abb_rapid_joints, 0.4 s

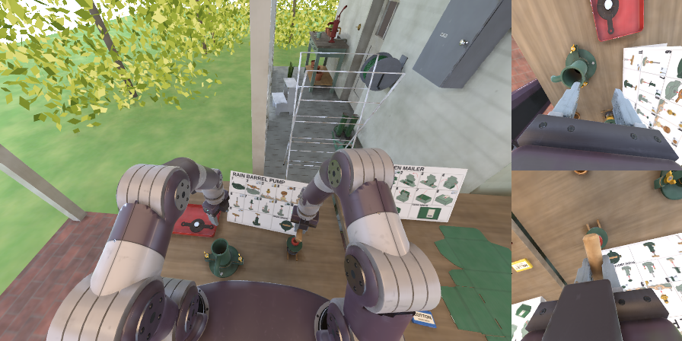R joints -8 22 34 104 0 20 -161, 393 -144 243, 0 0 -100, 18 98 0, 23. L joints -1 -8 68 82 0 39 -113, 392 184 301, 0 0 -100, 91 -41 0, 60. Torso joints 822. Base. Camera 22 7 959, 69 6 -72, 9 -100 0
T_ROB_R: MoveAbsJ [-7.8,22.3,34.3,104.0,-0.2,19.5,-161.5], vmax, fine, tool0;
T_ROB_R: g_MoveTo 22.6;
T_ROB_L: MoveAbsJ [-1.0,-8.2,67.6,81.5,-0.2,38.7,-113.1], vmax, fine, tool0;
T_ROB_L: g_MoveTo 59.6;
Set_torso [821.6];
Set_base [0.0,0.0,0.0];

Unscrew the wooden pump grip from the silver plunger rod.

T_ROB_R: MoveAbsJ [-7.8,22.2,34.3,103.9,-0.2,19.4,-167.1], vmax, fine, tool0;
T_ROB_R: g_MoveTo 74.4;
Set_base [0.1,0.0,0.0];
